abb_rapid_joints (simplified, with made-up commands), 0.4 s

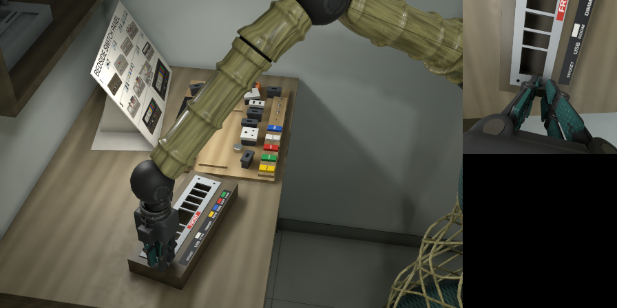R joints 123 2 9 78 -12 -46 -28, 894 -176 851, 0 0 -100, -63 78 0, 16. Torso joints 584. Base. Camera 1052 649 1868, -28 -70 -65, -93 36 0
MoveAbsJ [123.2,2.4,8.6,77.6,-11.9,-46.4,-27.8], v10, fine, tool0;
g_MoveTo 15.9;
Set_torso [583.7];
Set_base [0.0,0.0,0.0];

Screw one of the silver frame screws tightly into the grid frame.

MoveAbsJ [122.0,9.6,18.5,78.8,-28.1,-48.5,-68.5], v100, fine, tool0;
